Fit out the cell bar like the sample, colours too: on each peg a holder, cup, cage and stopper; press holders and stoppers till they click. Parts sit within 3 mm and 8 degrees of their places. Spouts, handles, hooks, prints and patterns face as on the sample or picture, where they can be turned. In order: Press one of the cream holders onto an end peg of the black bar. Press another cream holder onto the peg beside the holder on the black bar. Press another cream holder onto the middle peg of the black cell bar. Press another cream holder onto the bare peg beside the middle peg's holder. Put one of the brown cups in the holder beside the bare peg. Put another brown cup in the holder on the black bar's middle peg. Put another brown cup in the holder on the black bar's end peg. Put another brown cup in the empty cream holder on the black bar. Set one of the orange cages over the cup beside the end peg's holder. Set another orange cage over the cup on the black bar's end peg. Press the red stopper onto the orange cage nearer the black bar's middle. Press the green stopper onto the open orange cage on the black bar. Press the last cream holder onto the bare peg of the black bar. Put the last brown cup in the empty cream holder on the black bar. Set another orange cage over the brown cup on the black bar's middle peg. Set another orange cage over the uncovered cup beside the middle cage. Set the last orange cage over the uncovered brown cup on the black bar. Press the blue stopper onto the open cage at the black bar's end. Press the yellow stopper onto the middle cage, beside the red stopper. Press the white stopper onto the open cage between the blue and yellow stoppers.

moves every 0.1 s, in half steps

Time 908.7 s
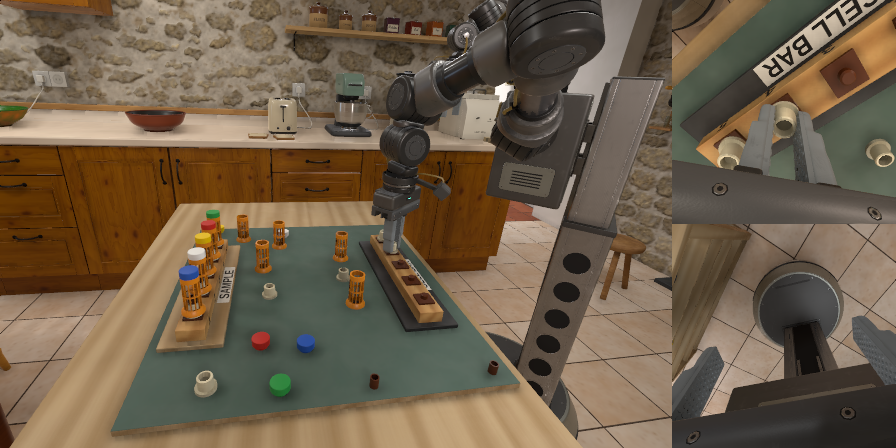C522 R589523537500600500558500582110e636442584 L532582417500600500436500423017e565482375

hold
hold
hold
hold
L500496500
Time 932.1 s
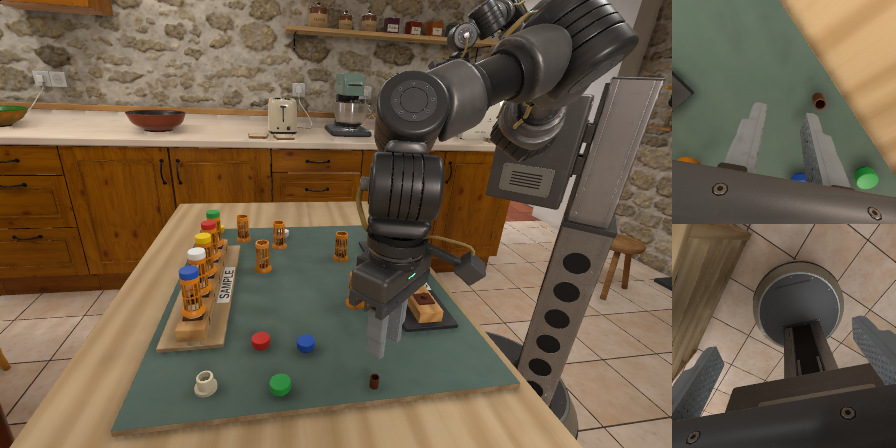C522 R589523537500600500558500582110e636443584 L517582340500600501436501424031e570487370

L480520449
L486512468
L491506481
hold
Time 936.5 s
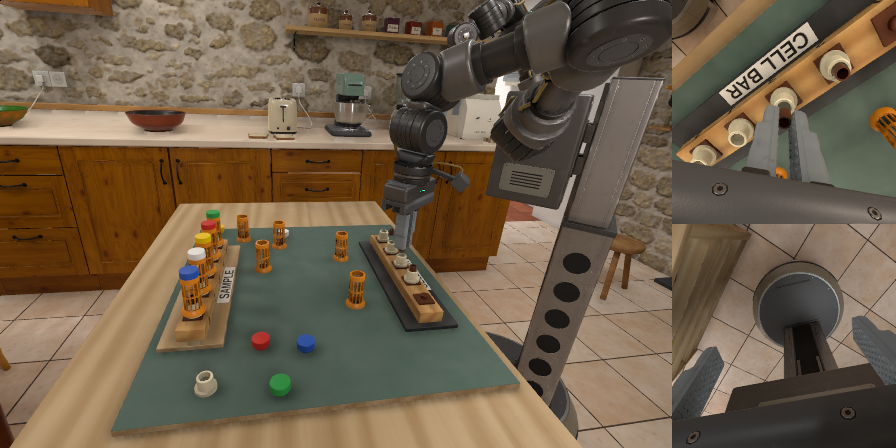C522 R589523537500600500558500582110e636443583 L534574402500600500436500424011e581479371

L500516500
L502518501
L502518501
L500518500
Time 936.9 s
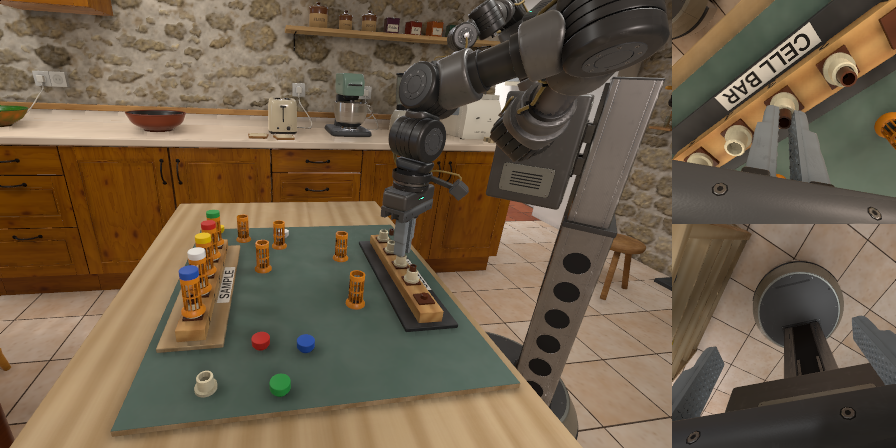C522 R589523537500600500558500582110e636443583 L534578402500600500436500423011e579481370

L500516500
hold
hold
L500504500
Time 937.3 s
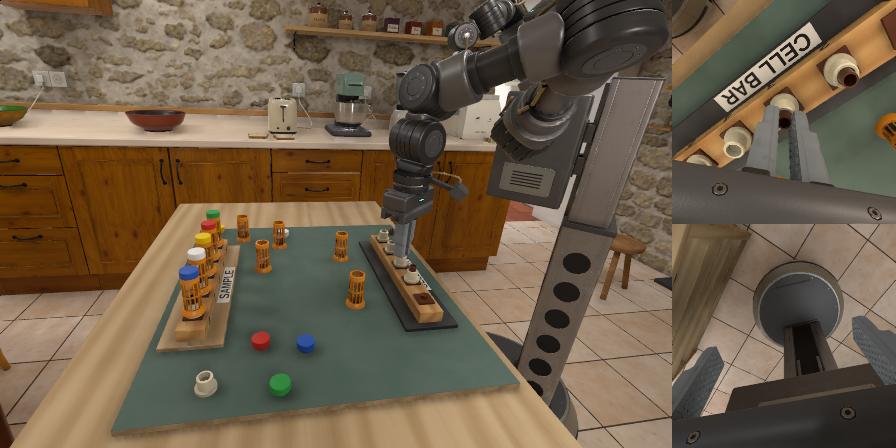C522 R589523537500600500558500582110e636443584 L534578402500600500436500423011e579481370

L500500500
hold
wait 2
L500500500500500500520
hold
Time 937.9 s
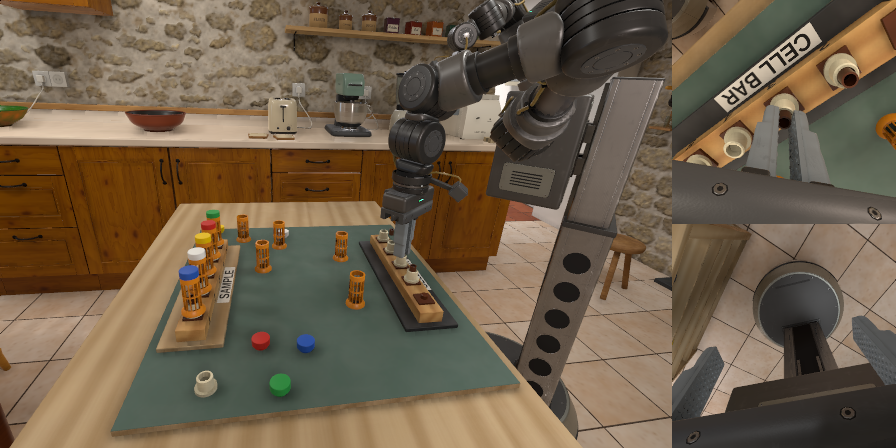C522 R589523537500600500558500582110e636443583 L534578402500600500436500424011e579481370

hold
hold
hold
hold
L500492500
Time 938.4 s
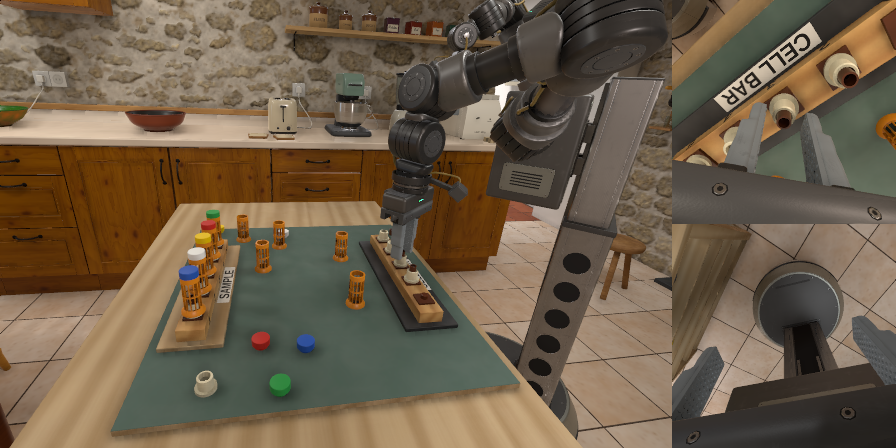C522 R589523537500600500558500582110e636443583 L534578402500600500436500424031e579481370

L499480502
L483468507500494500500
L456462517500488500500
L427466526500480500500
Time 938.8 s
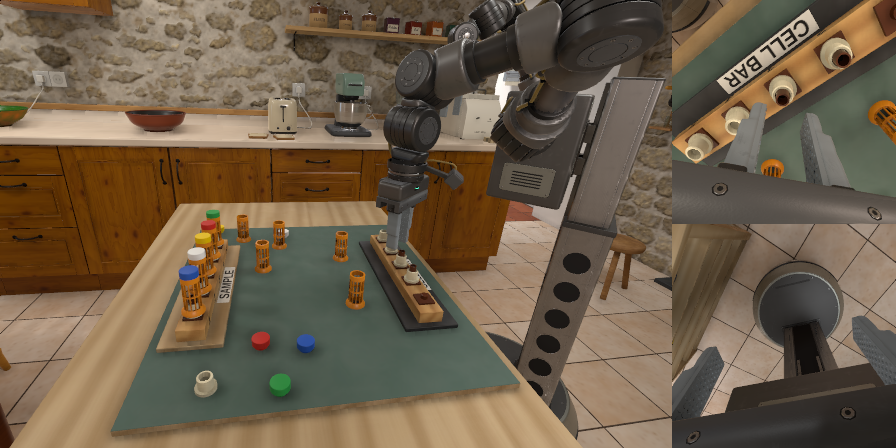C522 R589523537500600500558500582110e636443583 L531573403500600500438500422031e577479372

L408474532500476500500e422502530
L396484536500472500500e412490547
L394490537500470500500e410490556
L397494537500472500500e415500557
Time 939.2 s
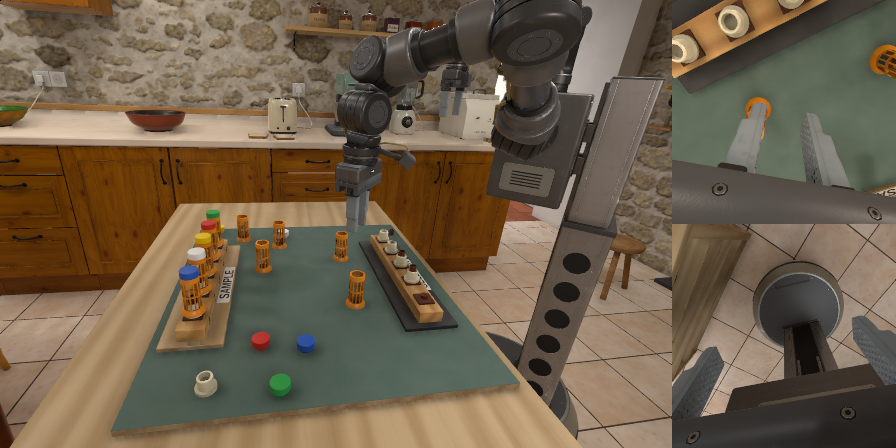C522 R589523537500600500558500582110e636442583 L509568411501600500456500410031e559478381

L394496537499472502500e418504559
L394500535500472503500e419502568
L394504535500472503500
L393510536499470502500
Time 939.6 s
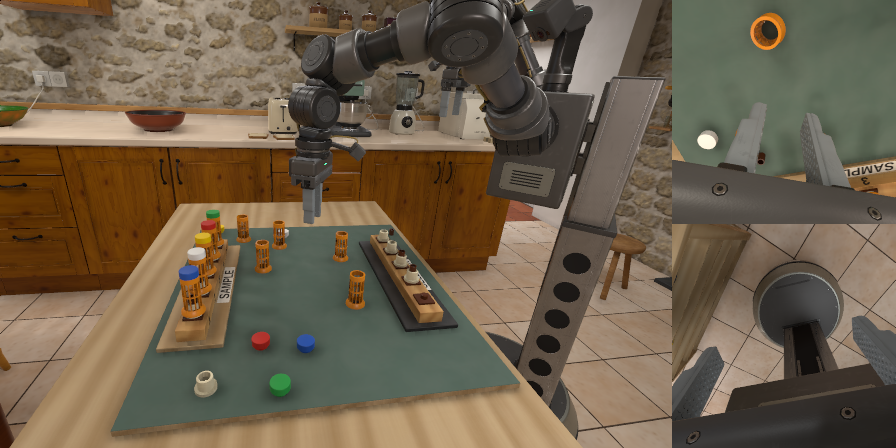C522 R589523537500600500558500582110e636442584 L489568417501600500473500404031e541478396

L394516537499472502500
L398524535500474503500
L409536531500476503500
L429546523500482503500
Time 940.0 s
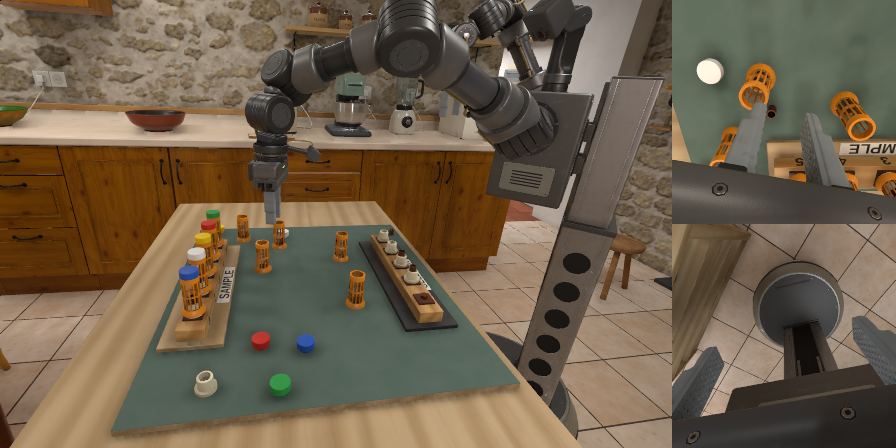C522 R589523537500600500558500582110e636442584 L466573426501600500495500400031e525484415

L462554512499490502500
L485550504
L497536500
L500520500
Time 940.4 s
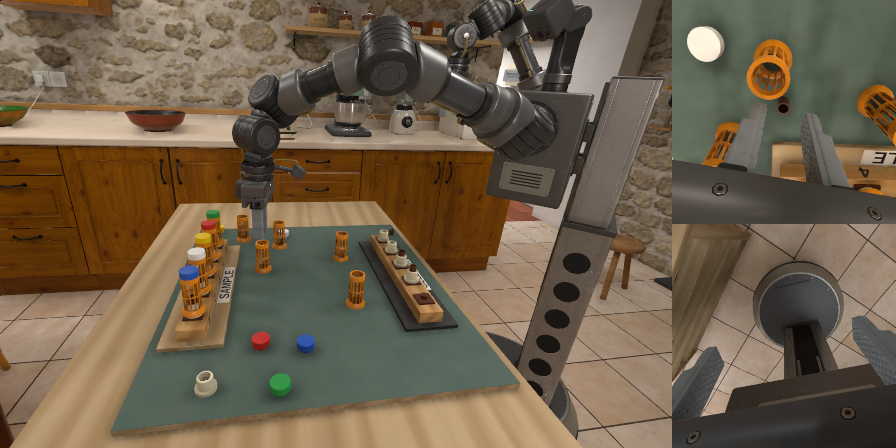C522 R589523537500600500558500582110e636442584 L460583427501600500500500400031e520491420

hold
L500502500
hold
hold
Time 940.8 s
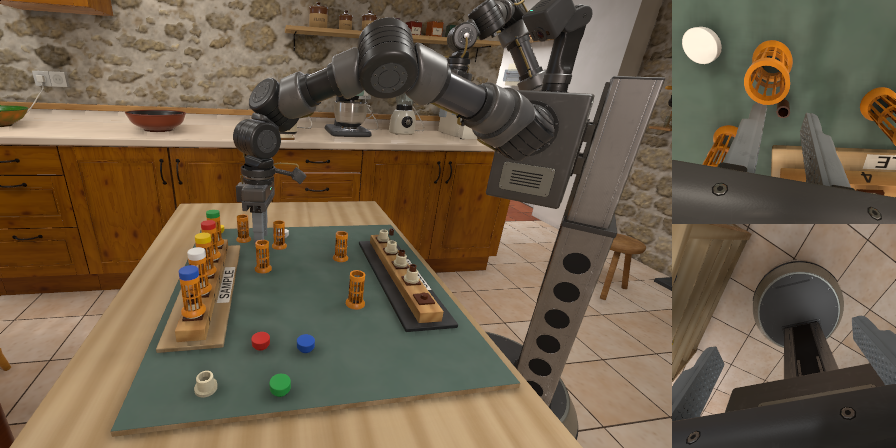C522 R589523537500600500558500582110e636442584 L460585427500600500500500400031e520491419

L500510500
L500520500
L500522500
L500518503
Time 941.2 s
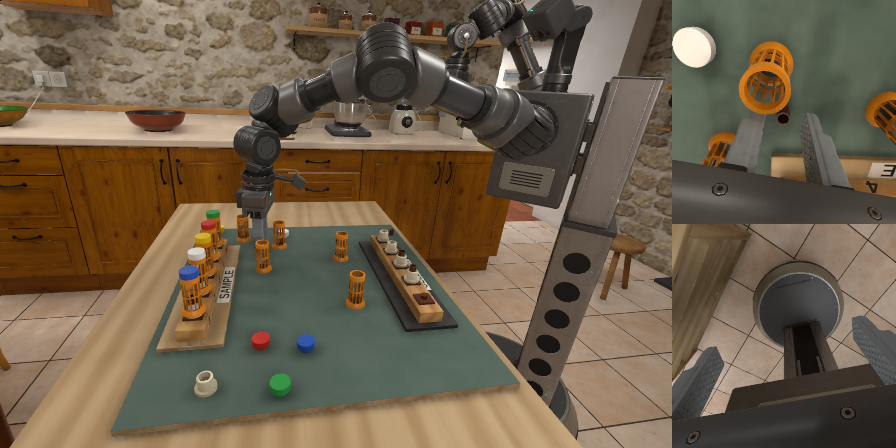C522 R589523537500600500558500582110e636442584 L460588427500600500500500400031e520493419

L502510501
hold
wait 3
L500500500500500500478
hold
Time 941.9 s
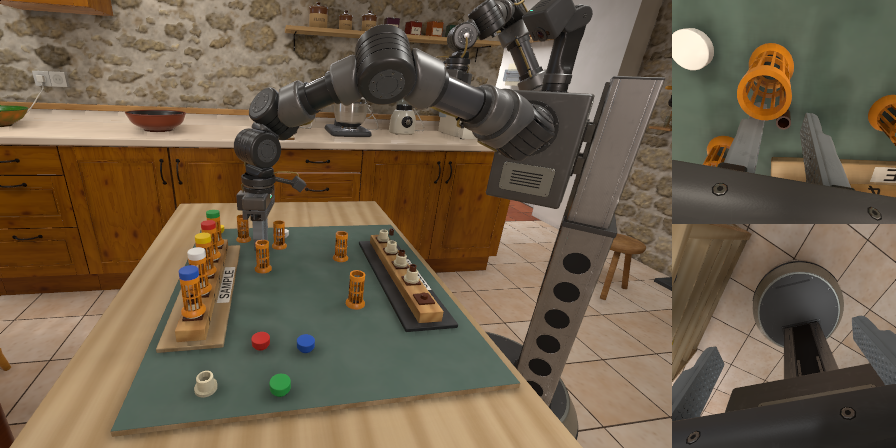C522 R589523537500600500558500582110e636442584 L460589427500600500500500400031e519494419

hold
hold
hold
hold
L500492500
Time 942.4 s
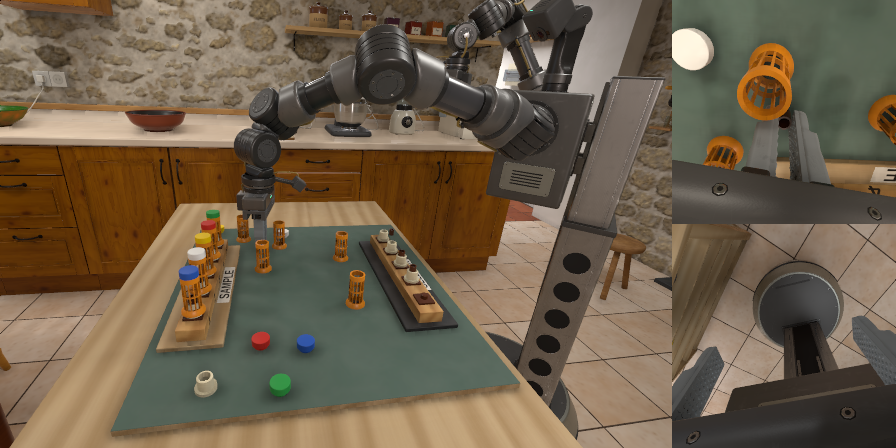C522 R589523537500600500558500582110e636442584 L460589427500600500500500400011e519494419

L500478500
L503454500
L508428499500502500500
L530416497500508500500
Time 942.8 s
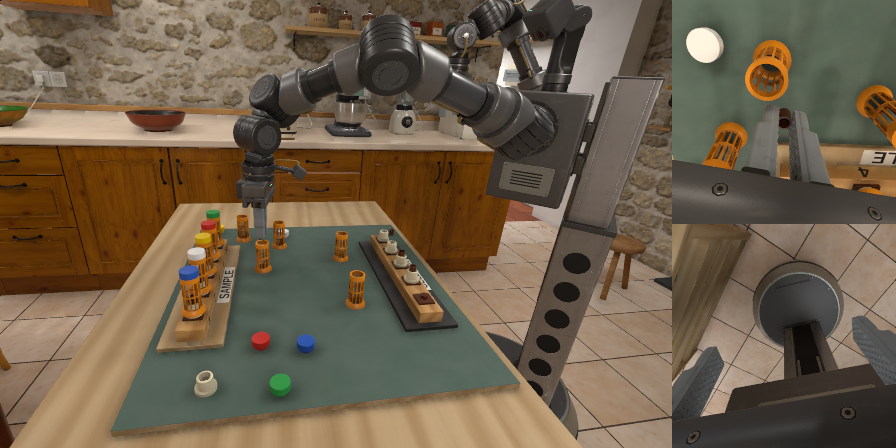C522 R589523537500600500558500582110e636442584 L461580427500600500499500400011e521489419

L560424489500516500500
L588446484500524500500
L605468484501530498500e569464417
L614486488501534498500
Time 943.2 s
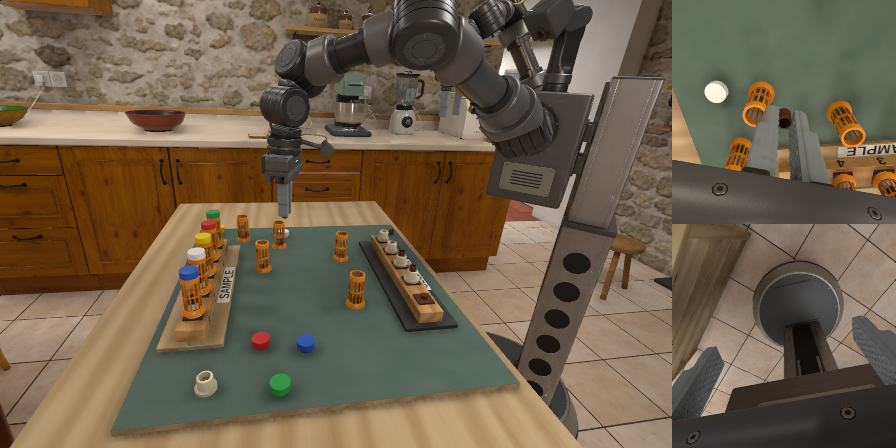C522 R589523537500600500558500582110e636442584 L474569425499600500486500401011e534479405

L617498495498534499500
L616506502498534499500
L617510508500534497500
L614514513500534497500
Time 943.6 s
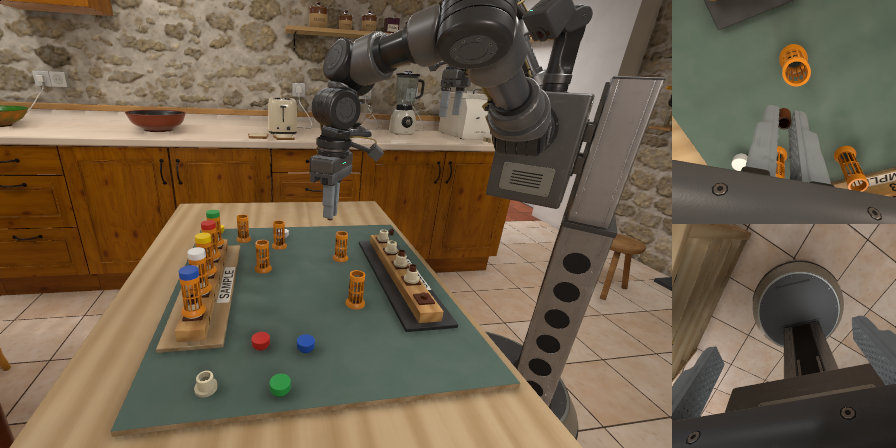C522 R589523537500600500558500582110e636442584 L501568425499600500459500409011e548479388

L613518517500532497500
L605520521501530498500
L590520523501526498500e526504481
L570516519500520497500
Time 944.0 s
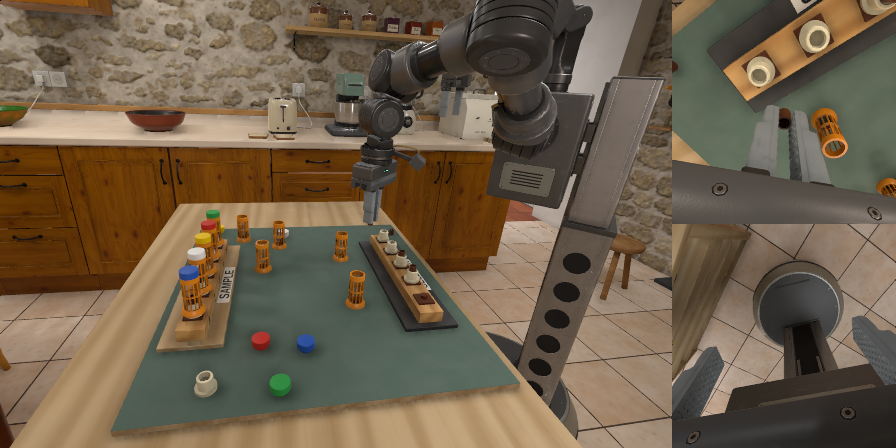C522 R589523537500600500558500582110e636442584 L521572428499600500442500418011e555482381

L545510513498512499500
L524506507501506498500
L509504504501504498500
hold
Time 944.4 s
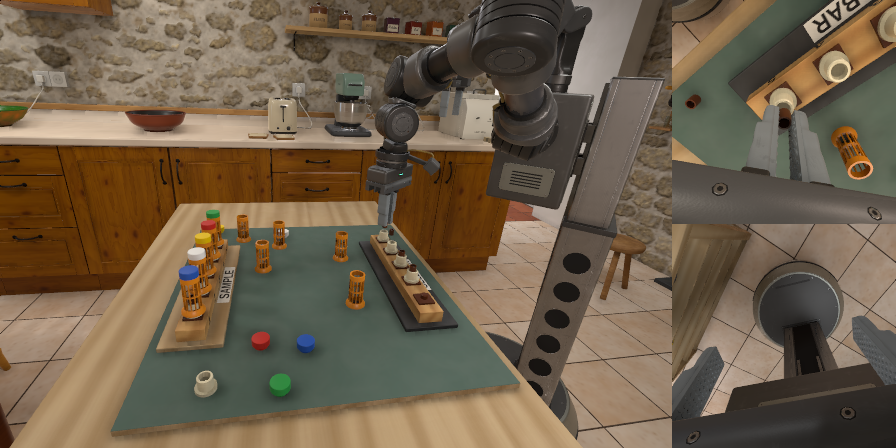C522 R589523537500600500558500582110e636443583 L529574431500600500436500423011e557482380

hold
hold
L502506501
L502514501
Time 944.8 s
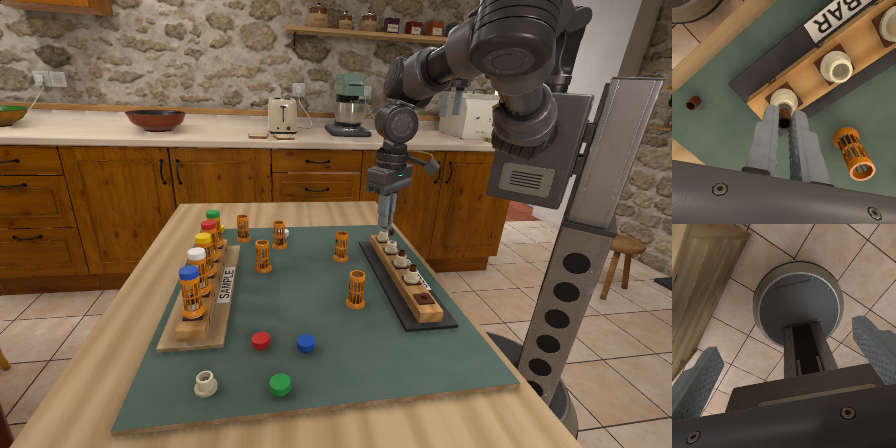C522 R589523537500600500558500582110e636443583 L529575431500600500435500424011e556482381

L500518500
L500518500
L500518500
L500516500
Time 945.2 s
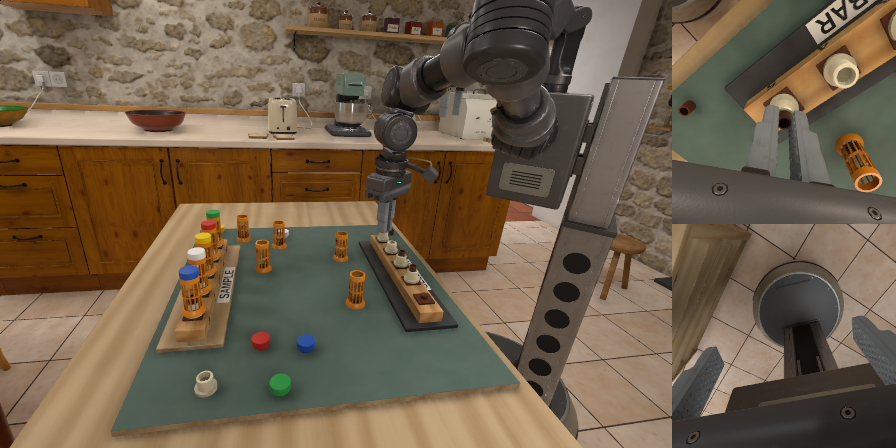C522 R589523537500600500558500582110e636443583 L529578431500600500435500424011e554485380

hold
hold
L500504500
L500500500
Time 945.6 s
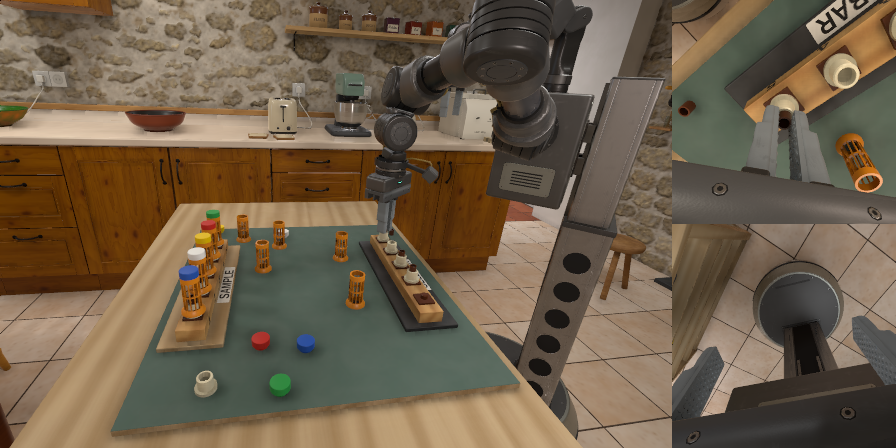C522 R589523537500600500558500582110e636443584 L529578431500600500435500424011e554485380

L500498500
hold
hold
L500498500500500500520
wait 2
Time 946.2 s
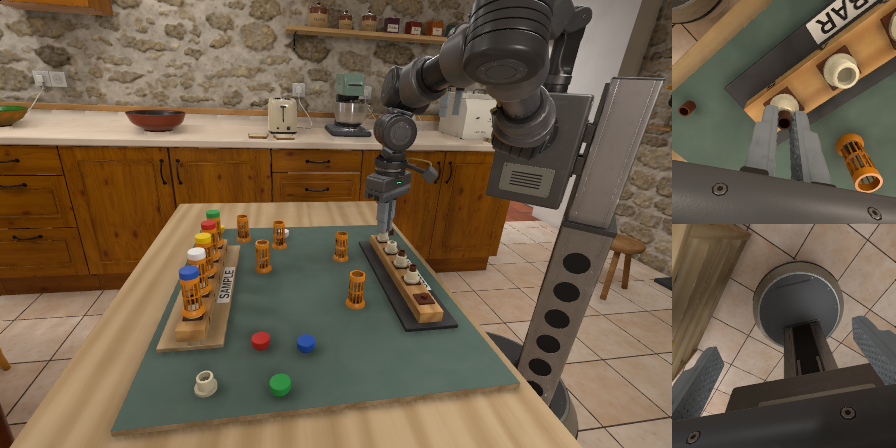C522 R589523537500600500558500582110e636443583 L529578431500600500435500424019e554485380

hold
hold
hold
L502492501
L502478501
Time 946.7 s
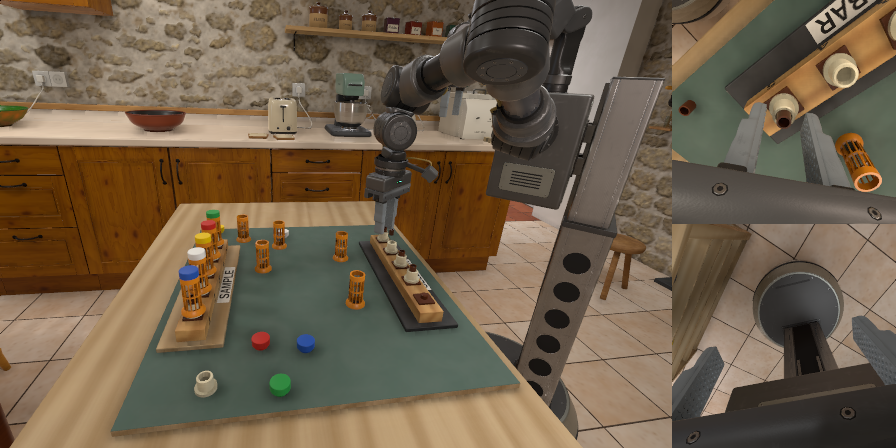C522 R589523537500600500558500582110e636443583 L529577431500600500435500424031e554484380

L507472515498500499500
L516474536495504494500
L522492558491506491500
L528516571490506490500e430454597
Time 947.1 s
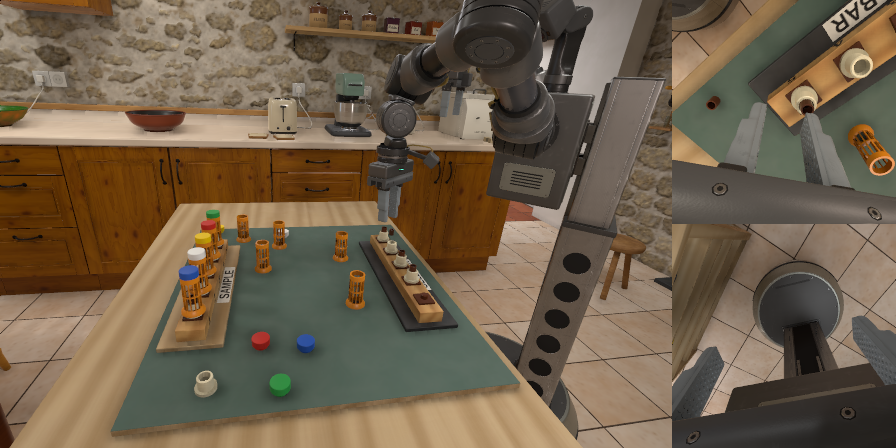C522 R589523537500600500558500582110e636443583 L531573436503600498434500425031e550478388

L530534575489508487500e422454619
L528540571491508489500
L526542560493506490500
L516536539
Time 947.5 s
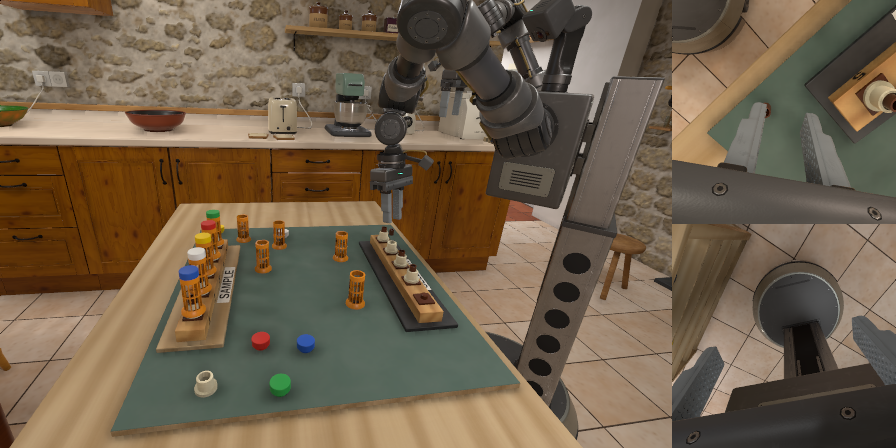C522 R589523537500600500558500582110e636442583 L538581452511599488430499429031e534472413

L508526520500502497500
L503512507
hold
hold
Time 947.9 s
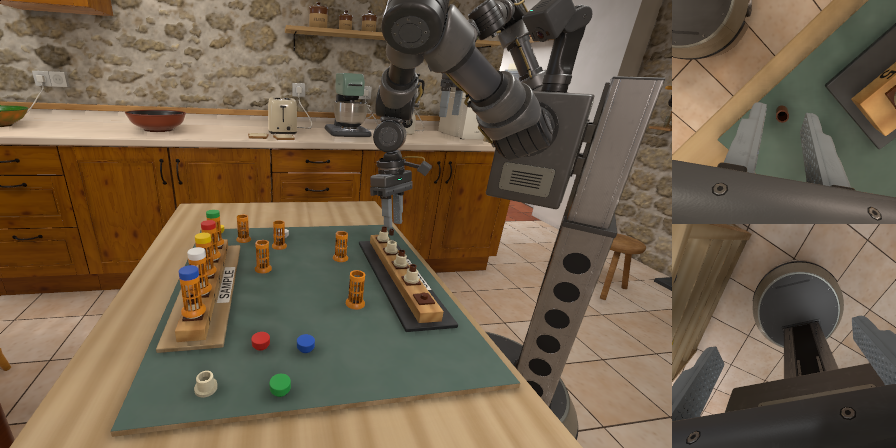C522 R589523537500600500558500582110e636442583 L539584455512598488429500430031e531473418

L500502500
L500512500
L500520500
L500522500
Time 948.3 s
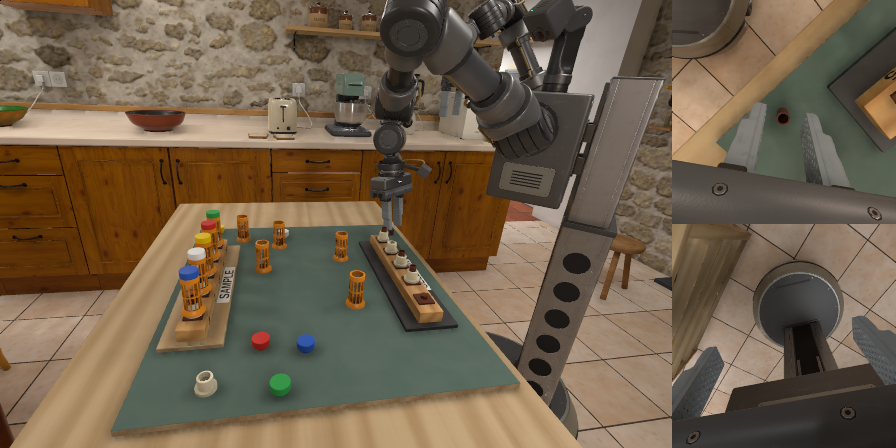C522 R589523537500600500558500582110e636442584 L539586455512599488429500430031e529474419

L500518500
hold
hold
hold
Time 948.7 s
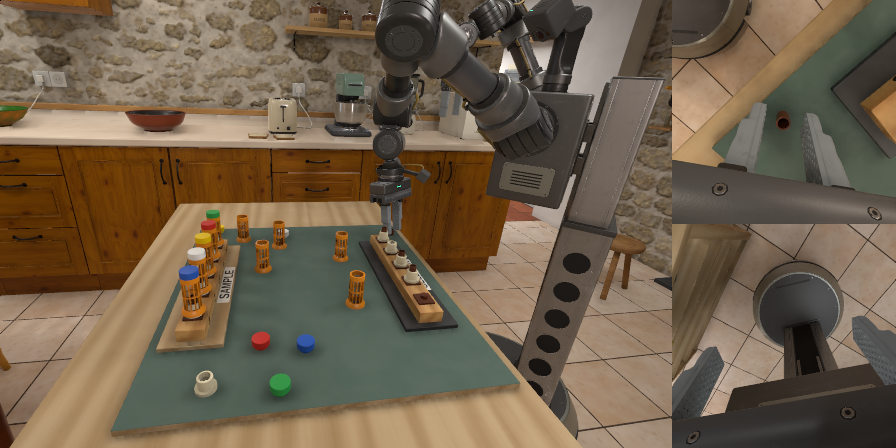C522 R589523537500600500558500582110e636442584 L539589455512599488429500430031e528476420

L501500498500500500478
hold
L500500500
hold
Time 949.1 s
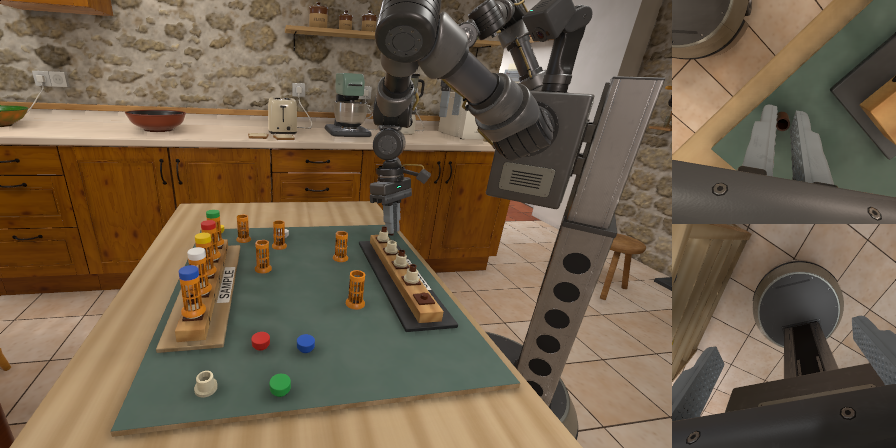C522 R589523537500600500558500582110e636442584 L539589455512599488429500430011e528476419

hold
hold
L500492500
L501478498500500500497
L499458484
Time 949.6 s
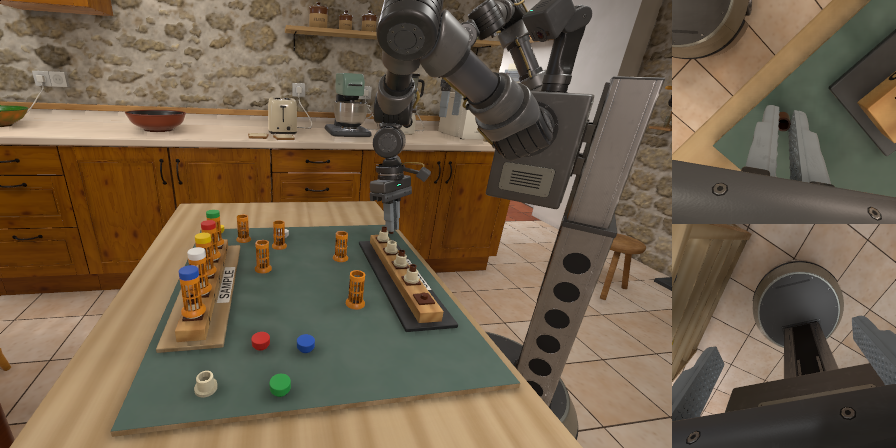C522 R589523537500600500558500582110e636442584 L539587455512599488429500430011e529475419

L494436461
L489430436
L486438413
L482456398
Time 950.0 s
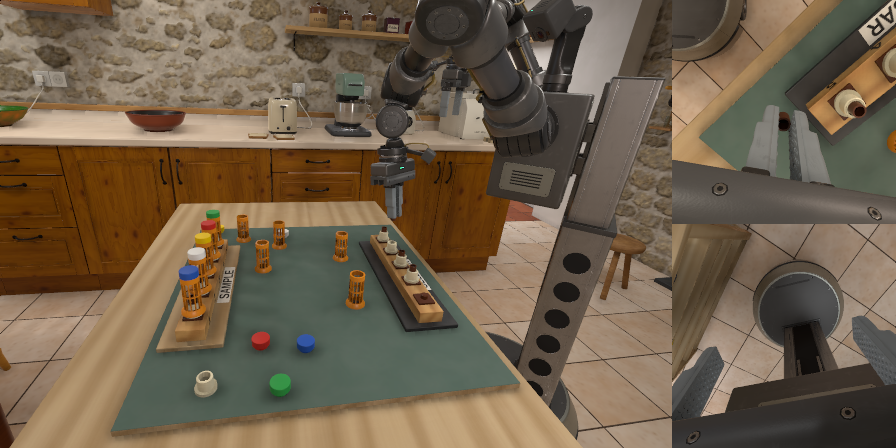C522 R589523537500600500558500582110e636442584 L537575445512599488429500429011e543471401

L479472392e577508417
L481488396e567496445
L486502406e552498461
L490512431e527510473
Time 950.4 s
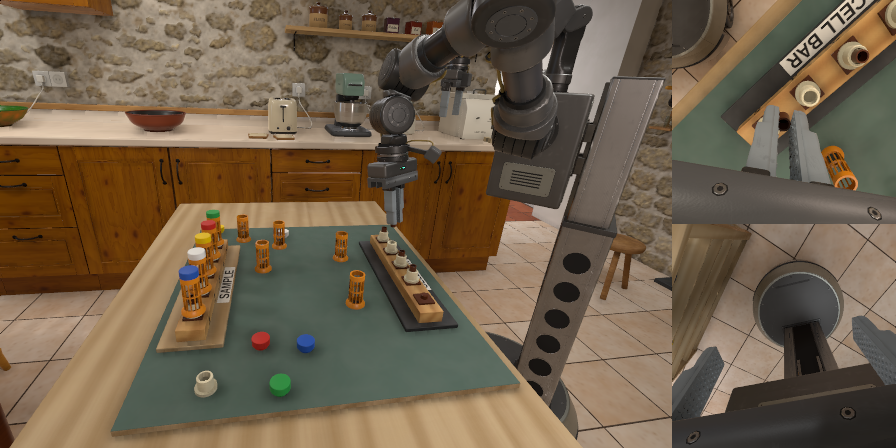C522 R589523537500600500558500582110e636442584 L533570421512599489429501429011e558472386

L494520461
L496518482
hold
hold
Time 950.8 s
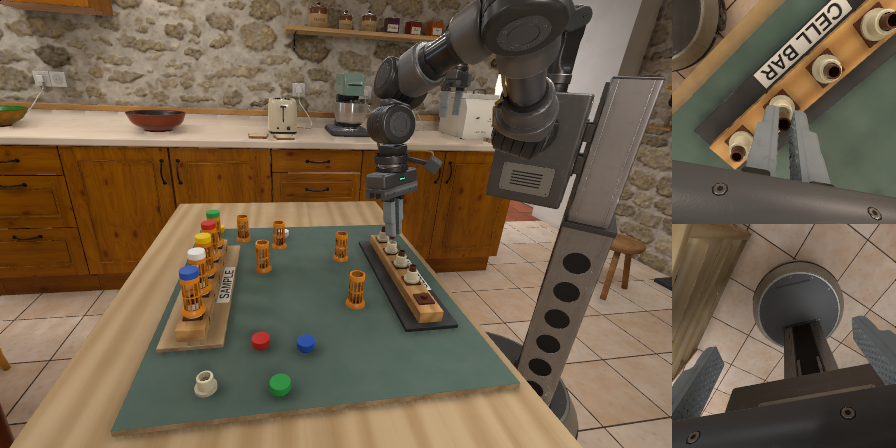C522 R589523537500600500558500582110e636442584 L532574416512599488429501429011e559474384

hold
hold
L500508500
L500516500
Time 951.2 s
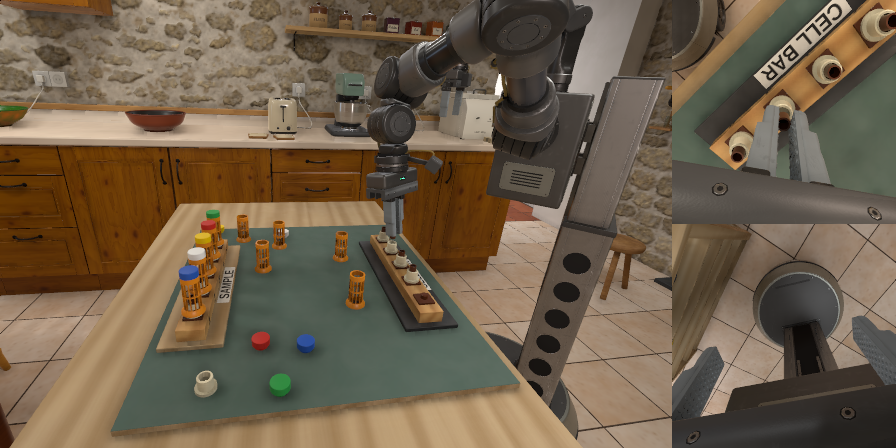C522 R589523537500600500558500582110e636442584 L532574416512599488429500429011e558475384

L500518500
L500518500
L503516500
L503516500
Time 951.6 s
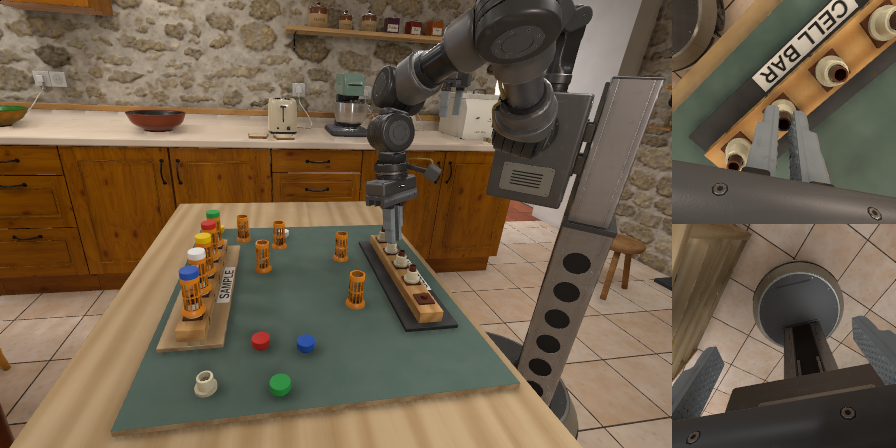C522 R589523537500600500558500582110e636442584 L532578416512599488429500429011e556477383

hold
hold
L500506500
L500500500
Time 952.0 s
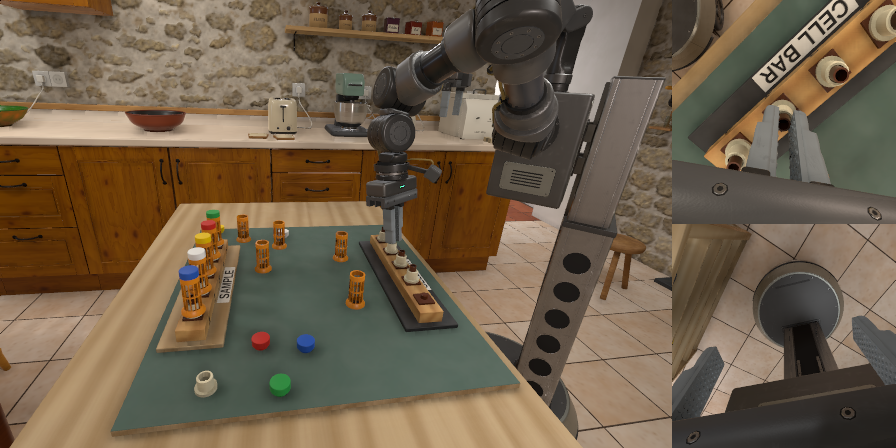C522 R589523537500600500558500582110e636442584 L532578416512599488429500429011e556477383

hold
hold
hold
L500500500500500500534
hold
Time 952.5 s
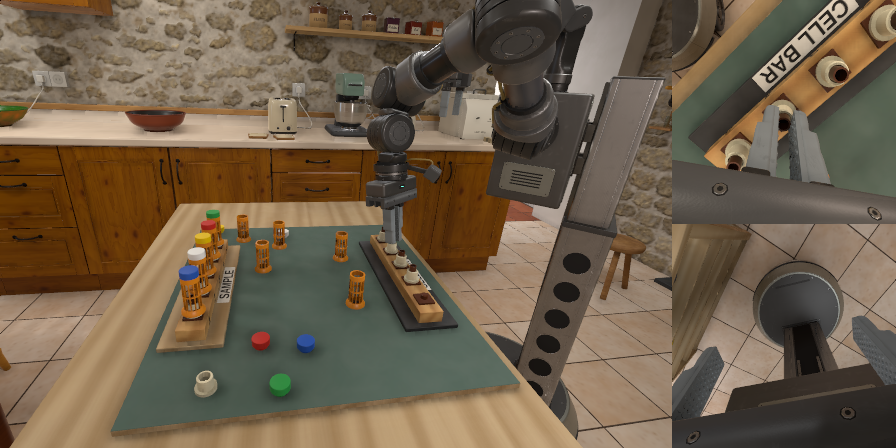C522 R589523537500600500558500582110e636442584 L532578416512599488429500429011e556477383

hold
hold
hold
hold
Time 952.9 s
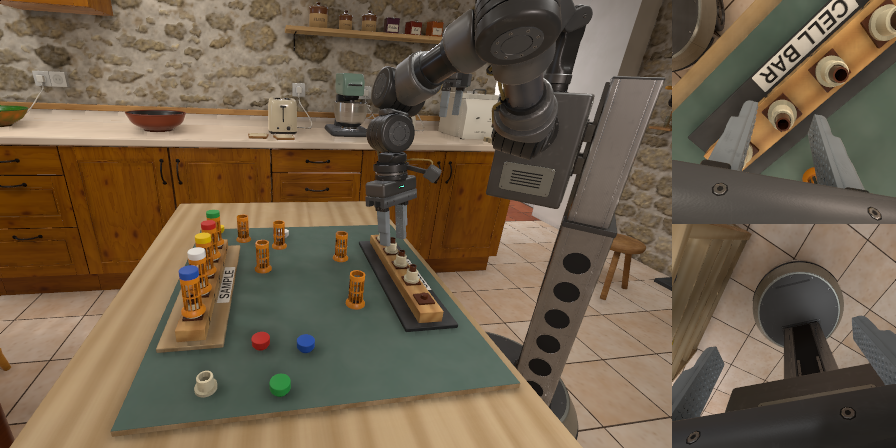C522 R589523537500600500558500582110e636442584 L532578416512599488429500429045e556477383

L500494500
L500482500
L492476484502500501500
L479476460503500502500
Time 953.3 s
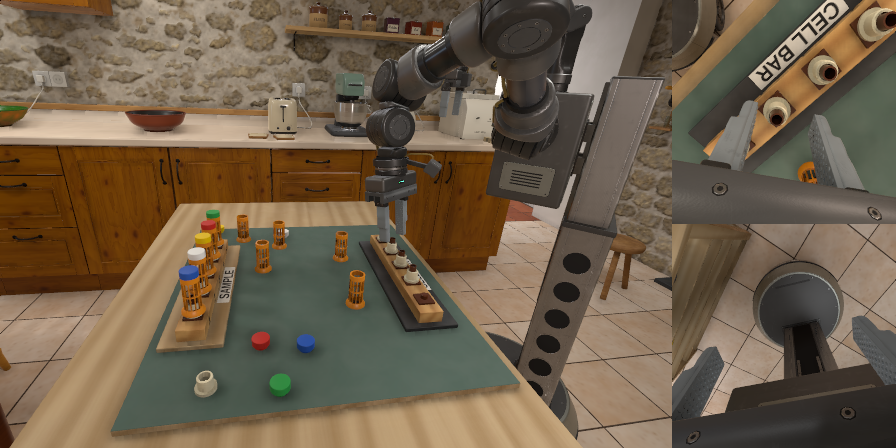C522 R589523537500600500558500582110e636442584 L531574414512599489429500430045e559475383

L464482437505500506500
L452490416509500509500
L446496404510500510500
L445502402507500510500
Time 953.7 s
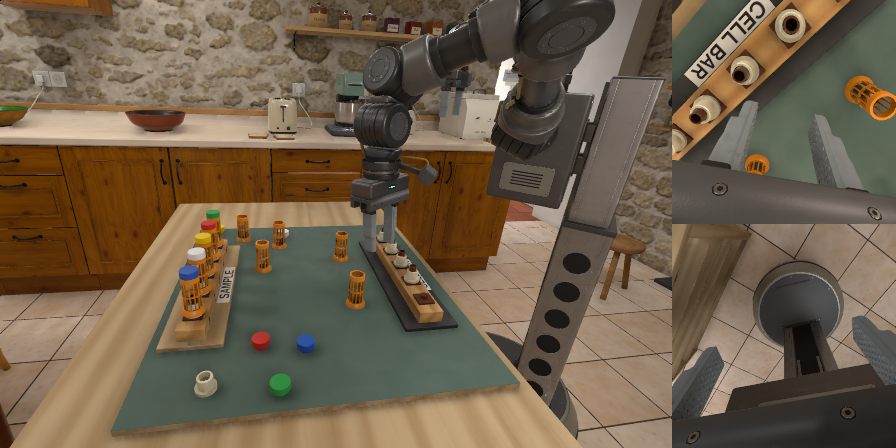C522 R589523537500600500558500582110e636442584 L521572396506600495429501429045e567475378

L448504411506500509500
L456504424507500507500
L466504444505500506500
L478504462
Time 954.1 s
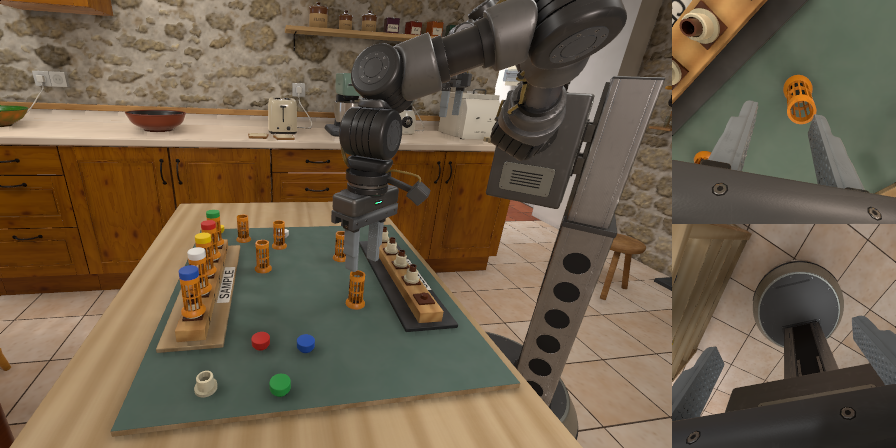C522 R589523537500600500558500582110e636442584 L513573382502600500429501430045e569478375

L488502479500500503500
hold
hold
hold
